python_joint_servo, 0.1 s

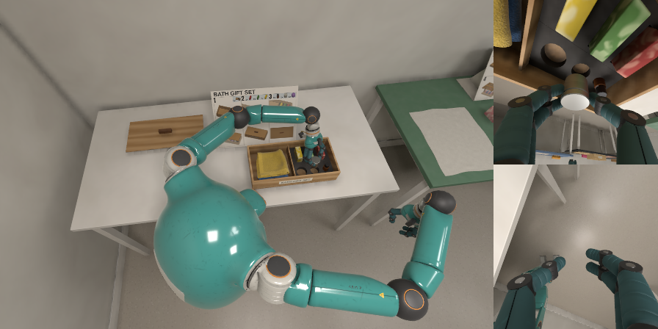R joints 80 74 -61 76 -87 94 -70, 530 -412 176, 1 1 -100, 0 -100 -1, 30, tips 0 -24 145, 12 23 147, -12 23 147. L joints 85 32 -62 63 -81 77 40, 558 0 110, -7 -43 -90, 100 -9 -4, 32, tips 0 25 145, 12 -24 147, -12 -24 146. Torso joints 476. Base. Camera -65 -248 1101, 32 39 -86, 75 -66 -2
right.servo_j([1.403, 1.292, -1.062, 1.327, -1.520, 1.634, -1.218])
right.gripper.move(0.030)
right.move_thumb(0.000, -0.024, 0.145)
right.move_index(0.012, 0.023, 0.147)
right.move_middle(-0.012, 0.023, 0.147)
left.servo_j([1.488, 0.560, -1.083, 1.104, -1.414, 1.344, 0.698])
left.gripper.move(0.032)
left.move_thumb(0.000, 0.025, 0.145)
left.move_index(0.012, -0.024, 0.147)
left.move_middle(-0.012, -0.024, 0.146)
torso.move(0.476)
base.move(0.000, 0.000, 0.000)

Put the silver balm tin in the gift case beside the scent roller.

right.servo_j([1.403, 1.293, -1.061, 1.328, -1.519, 1.634, -1.218])
right.move_index(0.012, 0.023, 0.146)
left.servo_j([1.467, 0.513, -1.100, 1.039, -1.435, 1.305, 0.658])
left.gripper.move(0.018)
left.move_thumb(0.000, 0.010, 0.140)
left.move_index(0.012, -0.012, 0.143)
left.move_middle(-0.012, -0.011, 0.142)
